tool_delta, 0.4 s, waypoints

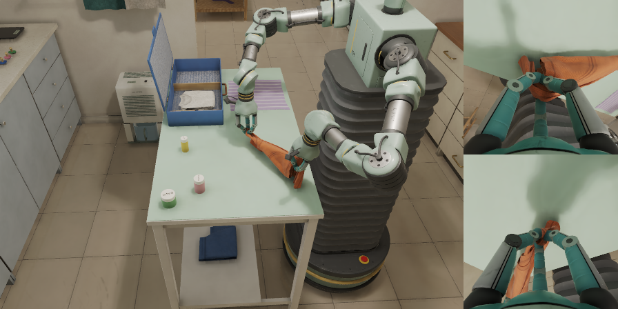R 56 936 1214, 3 100 -5, 88 0 47, 1, tips 0 -4 147, 2 9 146, -11 3 149. L 232 922 984, -16 96 21, -91 -23 35, 0, tips 0 5 147, 6 -2 148, -10 -6 149. Base. Camera 1855, 0 66 75, 100 1 0

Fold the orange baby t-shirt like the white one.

R503500498500501500549t500531476i469474465m542479460 L499500485501500500551t500469476i460522459m541524459 B500500500
